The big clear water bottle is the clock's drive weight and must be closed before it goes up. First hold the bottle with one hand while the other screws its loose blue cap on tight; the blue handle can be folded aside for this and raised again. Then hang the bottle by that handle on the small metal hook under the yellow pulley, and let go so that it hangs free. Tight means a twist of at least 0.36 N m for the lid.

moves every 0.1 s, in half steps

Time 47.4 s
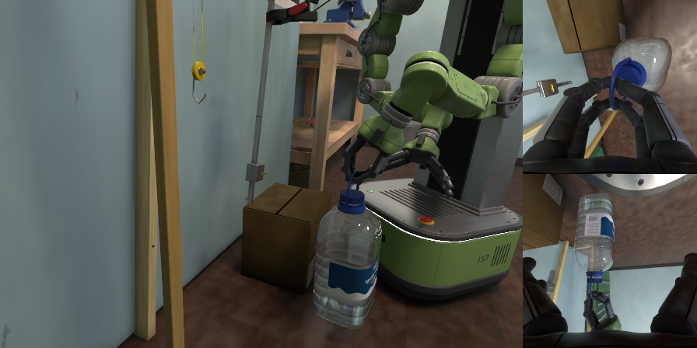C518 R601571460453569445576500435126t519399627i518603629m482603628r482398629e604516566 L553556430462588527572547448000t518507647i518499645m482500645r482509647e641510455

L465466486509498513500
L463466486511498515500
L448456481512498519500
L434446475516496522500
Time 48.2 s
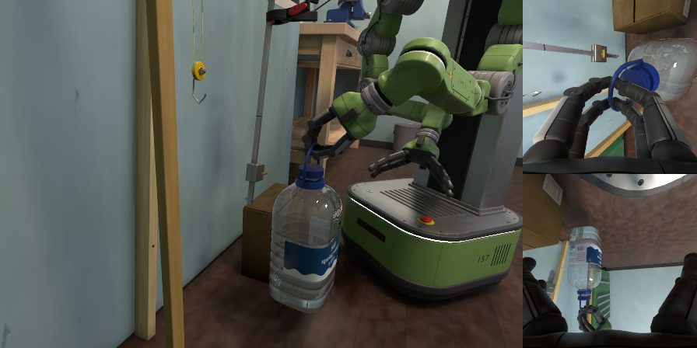C518 R601571460453569445576500435126t519399627i518603629m482603628r482398629e604516566 L525538422436565541555576465000t518507647i518499645m482500645r482509647e627508443

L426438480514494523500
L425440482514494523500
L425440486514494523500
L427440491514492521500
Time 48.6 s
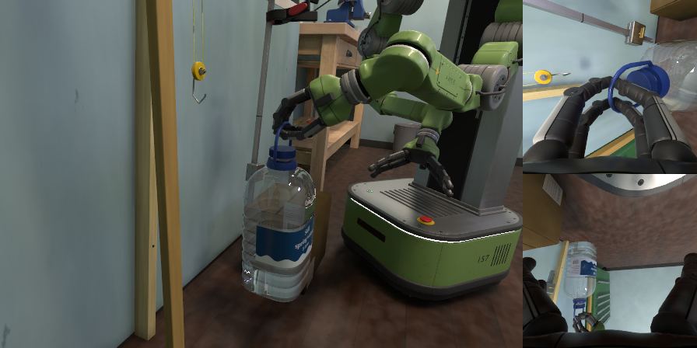C518 R601571460453569445576500435126t519399627i518603629m482603628r482398629e604516566 L508526418425549545542587475000t518508647i518499645m482500645r482509647e617505436

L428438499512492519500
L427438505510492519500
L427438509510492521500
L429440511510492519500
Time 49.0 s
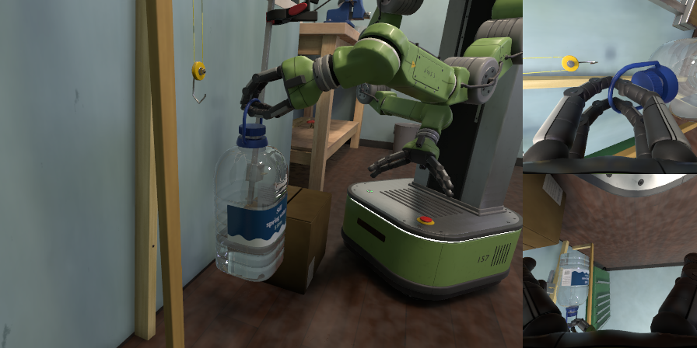C518 R601571460453569445576500435126t519399627i518603629m482603628r482398629e604516566 L491515418417535544530594484000t518508647i518499645m482500645r482509647e609501433

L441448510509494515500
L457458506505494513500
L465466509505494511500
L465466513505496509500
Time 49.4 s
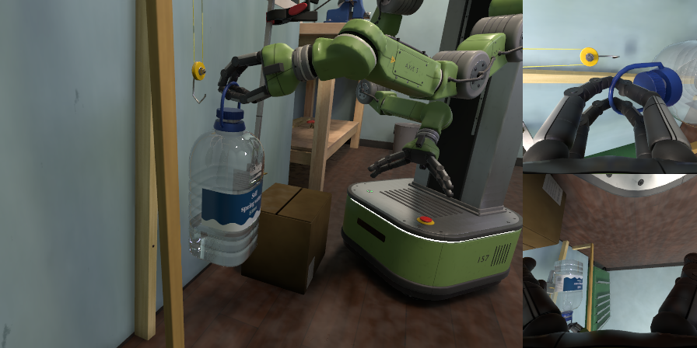C518 R601571460453569445576500435126t519399627i518603629m482603628r482398629e604516566 L481508420413525542523597489000t518508647i518500645m482500645r482509647e603498432

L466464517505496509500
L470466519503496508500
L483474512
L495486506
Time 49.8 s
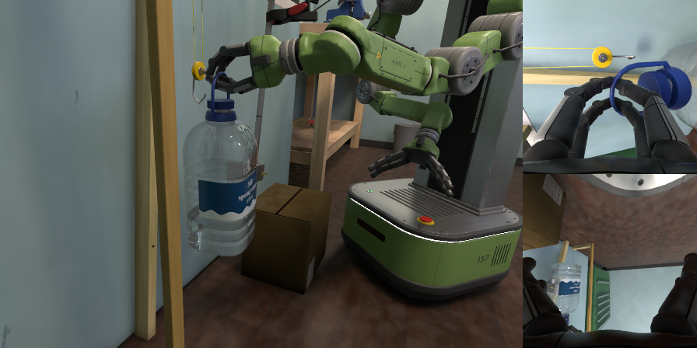C518 R601571460453569445576500435126t519399627i518603629m482603628r482398629e604516566 L475503422411521541519598491000t518508647i518500645m482500645r482509647e599497433

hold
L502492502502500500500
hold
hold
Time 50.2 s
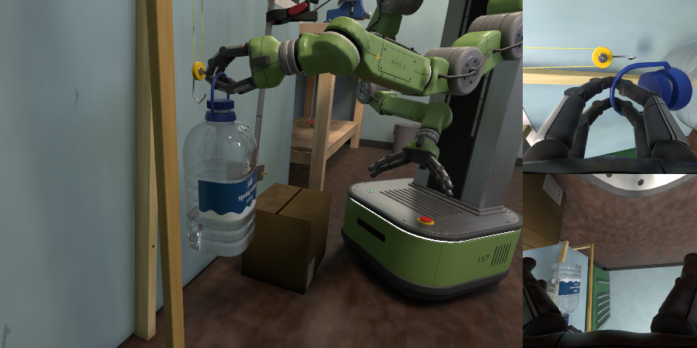C518 R601571460453569445576500435126t519399627i518603629m482603628r482398629e604516566 L475503422411520541518598491000t518509648i518500645m482500645r482509647e599497433

hold
L504490500
L502494500t501495495i500506495m500508493r500487492
Lt501520501i500491501m500492500r500508499
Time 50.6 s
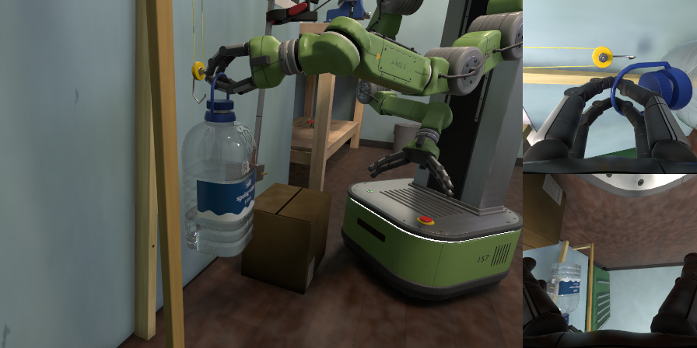C518 R601571460453569445576500435126t519399627i518603629m482603628r482398629e604516566 L475504422411520541518598491000t518512648i518501644m482500644r482511647e599497433

Lt501520501i500481507m500482506r500508499
Lt500521500i500481507m500481507r500508498
Lt500519497i500480506m500480506r500508498
Lt501516495i500479504m500479504r500508497
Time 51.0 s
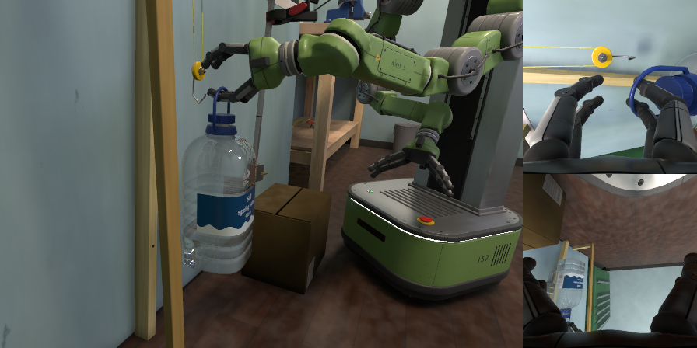C518 R601571460453569445576500435126t519399627i518603629m482603628r482398629e604516566 L475504422411520541518598492050t518546647i518480651m482480651r482538647e599497433

Lt501515494i500479503m500479503r500508497
L504492502t501512493i500479501m500479501r500504496
Lt501501498i500479499m500479499r500493498
Lt501485504i500479498m500479498r500486500
